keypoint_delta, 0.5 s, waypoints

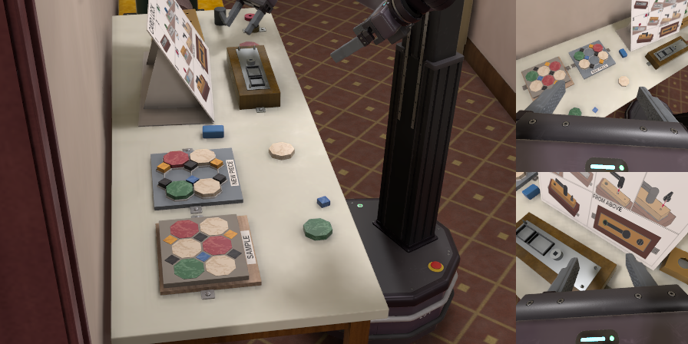R -52 957 2111, -53 65 -55, -72 0 69, 71. L 179 671 1406, -66 68 33, 44 -1 90, 110. Base. Camera 1920, 0 57 82, 100 0 0

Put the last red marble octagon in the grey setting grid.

R540561572471491504487492518 L499500501501500500501499500 B500500500
